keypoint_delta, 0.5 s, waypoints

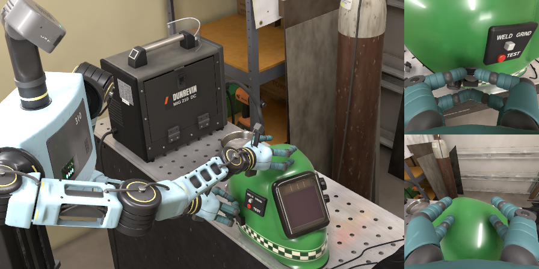R 141 916 1428, 66 30 69, 72 3 -69, 64, tips 19 -40 131, 19 40 131, -19 40 132, -19 -40 131. L 18 1071 1385, 80 47 37, 42 0 -91, 9, tips 19 11 108, 19 -14 110, -19 -6 107, -19 4 107. Camera 1181, -4 51 86, 100 7 0

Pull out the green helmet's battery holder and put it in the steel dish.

R501506501496501503503500497t500500500i500500500m500492500r500500500 L490497498498498508505498491t500488490i500523477m500517484r500483483
